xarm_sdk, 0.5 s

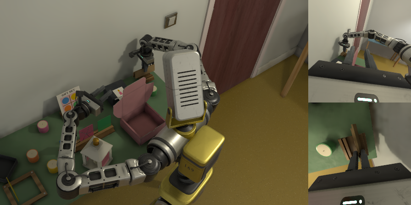R 551 -416 85, 0 0 -100, 95 -32 0, 10. L 415 54 390, 0 -100 0, -100 0 0, 30. Base. Camera -332 820 1592, 35 -54 -76, -79 -61 7
right.set_servo_cartesian([551.3, -415.6, 84.7, -179.7, 0.0, 71.2])
right.set_gripper_position(79)
left.set_servo_cartesian([415.0, 53.8, 389.8, 44.0, -89.8, 46.2])
left.set_gripper_position(232)
base.move(0.0, 0.0, 0.0)

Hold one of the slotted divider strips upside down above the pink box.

right.set_servo_cartesian([551.0, -416.2, 47.0, -180.0, 0.1, 70.9])
right.set_gripper_position(64)
left.set_servo_cartesian([414.9, 54.1, 389.9, 36.1, -89.8, 54.0])
